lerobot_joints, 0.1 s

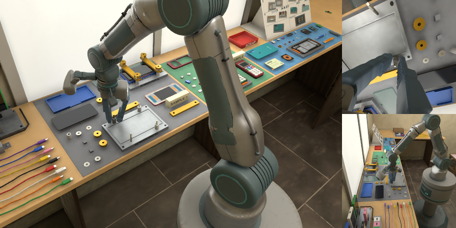R joints 13 24 113 0 43 48, 509 -106 37, 0 0 -100, 87 50 0, 18. Torso joints 38. Base. Camera 22 474 760, 30 -67 -68, -88 -47 6
{"j1.pos": 12.5, "j2.pos": 24.5, "j3.pos": 112.7, "j4.pos": 0.0, "j5.pos": 42.7, "j6.pos": 47.5, "grip.pos": 20, "t1.pos": 37.6, "forward.pos": 0.0, "left.pos": 0.0, "turn_left.pos": 0.0}

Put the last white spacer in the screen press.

{"j1.pos": 12.4, "j2.pos": 22.7, "j3.pos": 111.6, "j4.pos": 0.0, "j5.pos": 45.6, "j6.pos": 47.7, "grip.pos": 20, "t1.pos": 37.6, "forward.pos": 0.0, "left.pos": 0.0, "turn_left.pos": 0.0}
